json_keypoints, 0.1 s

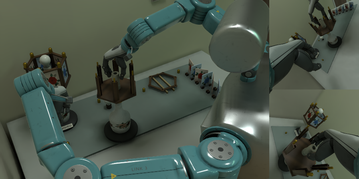R 560 -54 306, 1 -1 -100, 100 1 1, 35, tips 15 22 124, 24 72 125, 6 72 126. L 579 220 313, 0 0 -100, -50 87 0, 34, tips 15 -22 124, 24 -71 125, 7 -71 125. Base. Camera 2 682 927, 43 -67 -60, -86 -51 -5
{"right": {"points": [558.5, -52.7, 425.8, 532.3, -53.8, 305.6, 587.0, -53.4, 306.1], "thumb": [15.1, 22.3, 123.9], "index": [24.2, 71.9, 125.1], "middle": [6.3, 72.1, 125.6]}, "left": {"points": [578.2, 220.5, 432.7, 565.1, 243.6, 312.6, 591.9, 196.7, 312.8], "thumb": [15.5, -22.3, 124.2], "index": [24.0, -71.4, 125.3], "middle": [6.6, -71.2, 125.1]}, "base": [0.0, 0.0, 0.000]}

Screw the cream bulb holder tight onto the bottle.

{"right": {"points": [558.8, -55.4, 424.8, 535.7, -67.1, 304.4, 584.8, -42.2, 305.2], "thumb": [14.5, 22.4, 123.9], "index": [24.2, 72.0, 125.1], "middle": [6.3, 71.3, 125.5]}, "left": {"points": [578.3, 220.3, 432.6, 565.3, 243.5, 312.6, 592.0, 196.7, 312.7], "thumb": [15.6, -22.1, 124.3], "index": [24.0, -70.8, 125.3]}, "base": [0.0, -0.1, 0.000]}
